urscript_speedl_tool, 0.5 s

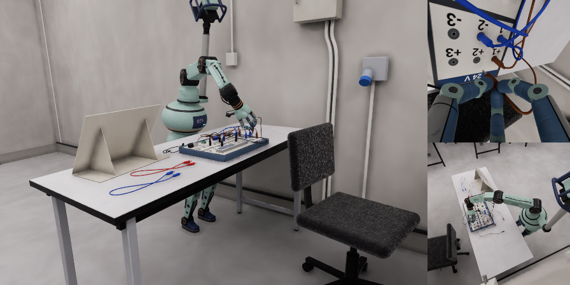R 203 306 1674, 52 76 38, 63 -65 43, 7, tips 0 -17 147, 8 2 143, -8 2 143. Base. Camera 1174, -1 23 97, 100 3 0

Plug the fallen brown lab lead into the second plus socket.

speedl(in_tool([-0.002, -0.024, 0.029, -0.01, 0.00, 0.00]), a=5)
rq_move(255)
set_thumb([0.000, 0.000, 0.000])
set_index([0.000, 0.000, 0.000])
set_middle([0.000, 0.000, 0.000])
set_base([0.000, 0.000, 0.000])
